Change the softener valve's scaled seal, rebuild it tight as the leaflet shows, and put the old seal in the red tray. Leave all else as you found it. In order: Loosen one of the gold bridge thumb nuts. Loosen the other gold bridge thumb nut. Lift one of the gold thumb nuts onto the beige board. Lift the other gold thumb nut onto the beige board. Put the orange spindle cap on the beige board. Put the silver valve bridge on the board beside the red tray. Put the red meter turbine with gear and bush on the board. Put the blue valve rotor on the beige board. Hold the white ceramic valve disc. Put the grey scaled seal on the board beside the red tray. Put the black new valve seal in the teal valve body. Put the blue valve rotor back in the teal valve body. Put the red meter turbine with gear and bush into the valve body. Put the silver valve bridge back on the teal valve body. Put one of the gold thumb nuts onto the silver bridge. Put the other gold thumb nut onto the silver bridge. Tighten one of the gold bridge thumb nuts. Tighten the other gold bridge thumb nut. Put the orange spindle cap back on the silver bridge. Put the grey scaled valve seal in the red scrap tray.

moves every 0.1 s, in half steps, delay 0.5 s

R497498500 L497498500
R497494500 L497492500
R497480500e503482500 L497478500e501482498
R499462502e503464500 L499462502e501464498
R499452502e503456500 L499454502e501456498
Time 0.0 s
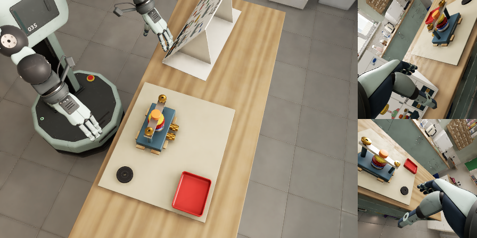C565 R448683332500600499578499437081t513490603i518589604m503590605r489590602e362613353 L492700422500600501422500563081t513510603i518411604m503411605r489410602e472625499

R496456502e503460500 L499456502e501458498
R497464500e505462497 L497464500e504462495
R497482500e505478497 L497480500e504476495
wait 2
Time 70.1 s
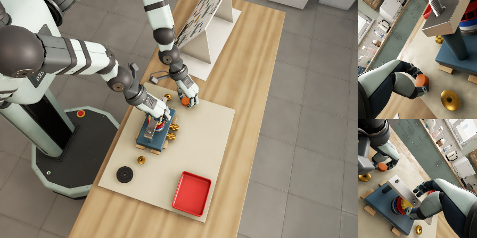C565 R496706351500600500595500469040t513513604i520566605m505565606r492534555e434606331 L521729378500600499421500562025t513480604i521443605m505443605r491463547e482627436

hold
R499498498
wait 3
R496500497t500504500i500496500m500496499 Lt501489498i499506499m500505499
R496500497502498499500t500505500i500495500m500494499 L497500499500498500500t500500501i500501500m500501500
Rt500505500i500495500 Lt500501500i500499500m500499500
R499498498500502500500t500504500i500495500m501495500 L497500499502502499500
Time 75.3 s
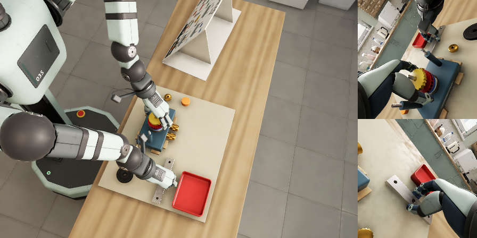C565 R504729304500600500595500469021t513521604i521555605m505555605r492536546e440624298 L496714352500600500421500562066t513500604i520422605m506421605r491466556e470612412

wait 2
R497500502500498500500t501509498i499495499m500496499 L497498502t500495500i500503500m499504500
Rt501500500i500499500m500499500 L496496500499498498500t500493500i500504500m499505500
Rt500499500i500501500m500501500 Li500504500m500505500
R498500501500502500500 L497498502500502500500t500494500i500504500m500505500
Rt499500500i500501500m500501500 Lt500494500i500504500m500505500
Rt500499500i500502500m500502500 Li500504500m500501500
Rt500495500i500506500m500506500 Lt500499500i501500500
Rt500491500i500512500m500511500r500499504 Lt500493500i500503500m500504500r500500499
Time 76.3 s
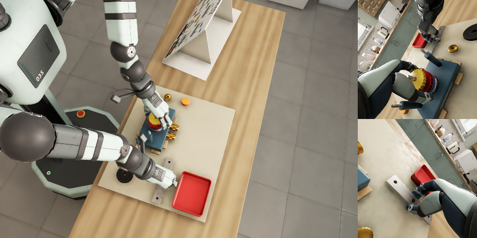C565 R504729304501600500595500470023t513520605i521555605m505555605r492536546e440624298 L496714351500600500421500561058t513495604i520425605m505425605r491466556e469612411

Rt500487499i499516499m500513500r500497505 Lt500486499i499506500m500507499r500500497
Rt500484499i499518499m500515500r500498506 Lt501481498i499509500m500509499
Ri499516499m500517500r500499505
Rt500494500i500506500m500516499 Li499509500m500510499r500500498
Rt500499501i500500501m500513499r500500502 L500496500i499509499r500500498
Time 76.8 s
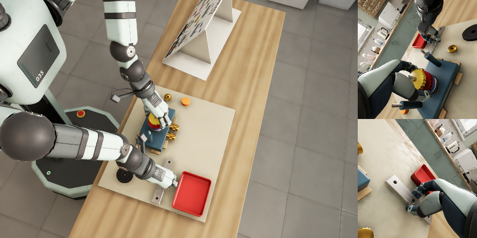C565 R504729304500600500595500469029t513517605i521559605m505560605r492536547e440624298 L495714351500600500421500562053t513492604i520427605m505427605r491466556e469612412

Ri500497501 L498492501r500500498
L498480501r500500498
R498496501m499499501 L498466501
R497482502t500505500i500497500m500496501 L498450501t501482497r500499498
R497464504t500512500i500494500m500491501r500501498 L497442502
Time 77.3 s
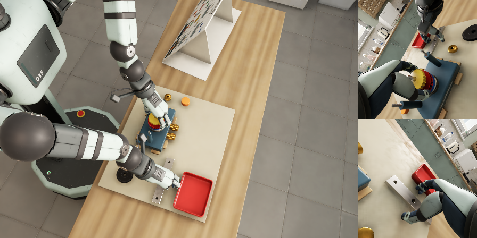C565 R504729304501600500595500469067t513501604i520580604m505581604r492533554e440624298 L495714351500600500421500562050t513491604i520428606m505428605r491466552e469612412

R496442514500494500500t501518499i500491500m500489500r500500497 L497442502
R494424526500490500500t500495499i500502500m500498500r500500501 L504448503502504499500r500499498
R490418547500486500500t500492500i500503500m500498501 L528470505502530499500
R488420569500484500500t499488500i500506500m500502501e468452525 L553498509500556500500
R487430583498484501500e475458533 L578528516498564501500
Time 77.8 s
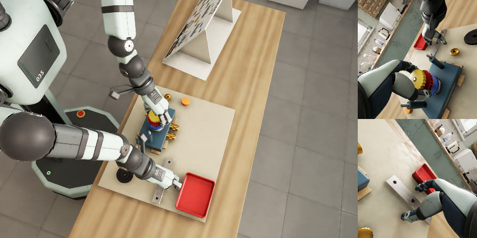C565 R504727304500600500595500469063t513504605i520576605m505583605r492533555e439621298 L496705351500600500421500562050t513491604i520429605m505428605r491465549e465606415

R487440590498484501500t500497500 L590546518497562499500
R482448595500484500500 L589558516499558498500
R479456597500484500500 L581566514499558498500
R480466594500484500500 L561574511499556498500
R482480590500482500500 L543578508499550498500
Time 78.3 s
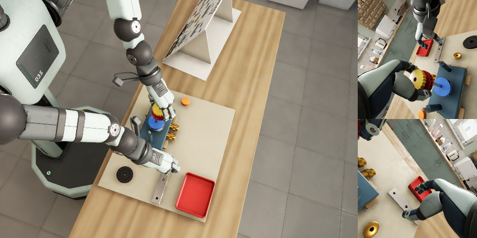C565 R502707315501600500598499480061t513503605i520576605m505577606r492534555e430608304 L503698352500600501441499581050t513491604i520429605m505428605r491464547e470610426

R486504572501482502500 L523570503499530498500
R489528550503486501500 L506560499
R491556526502492499500 L497542499
R495574507 L497526499
R497572499 L497512499
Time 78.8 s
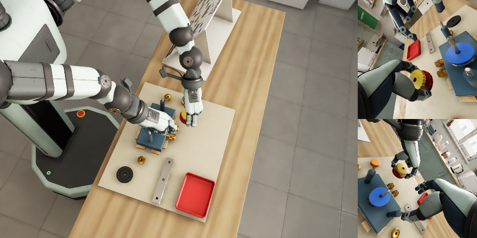C565 R498696341500600500600500495063t513501605i520577605m505577606r492534555e426600317 L524716356500600500490500600049t513491604i520429605m505428605r491464547e484632424

R499560498
R497544499
R497528499
hold
R499502498
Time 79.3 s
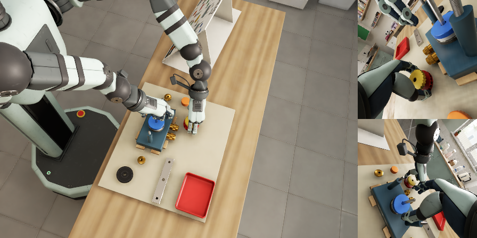C565 R496708351500600500600500504063t513501605i520577605m505577606r492534555e435608321 L526728356500600500499500600050t513491604i520429605m505428605r491464547e487640422

hold
hold
hold
hold
hold
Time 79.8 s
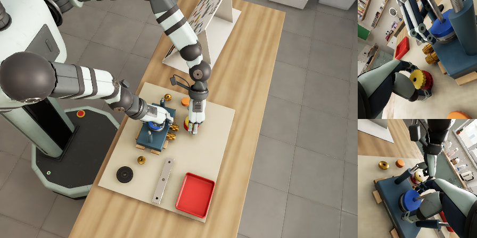C565 R496717350500600500600500504063t513501605i520577605m505577606r492534555e439612322 L526728356500600500499500600050t513491604i520429605m505429605r491464547e487640422

R497498502500498500500t500503500i500497500m500497500 L497498499t500491499i500504500m500505499
Rt500504500i500495500m500496500 L497498499500498500500t500499500i500501500m500501500
Rt500504500m500495500 Lt500501500i500499500m500499500
Rt500504500i500495500m500495500 L498498501500502500500
R498498501500502500500t500504500i500495500m500495500 Lt501500500i500499500m500499500
Rt500504500i500495500m500495500 L497498499t500501500i500499500m500499500
Rt500504500i500501500m500495500 Lt500505500i500495500m500495500
Rt500505500i500498500m500497499 Lt499509500i500493500m500493500r500501504
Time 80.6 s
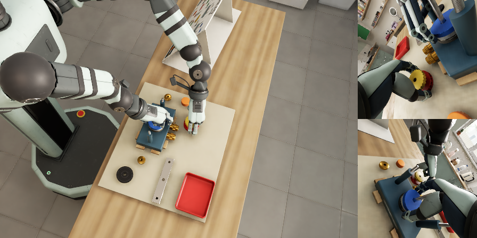C565 R496717351500600500600500504056t513504605i520573605m505574606r492534555e439612322 L526728356500600500498500600052t513493604i520428605m505428605r491464547e486640422

Rt501512499i500494499m500495498r500500498 Lt499506500i500495500m500495500
Rt501518498i499491499m500492498 Li500499500m500499500r500501505
Rr500500497 Lr500501505
Rt501518497i499491499m500490498
R497496499r500500498 Lr500500503
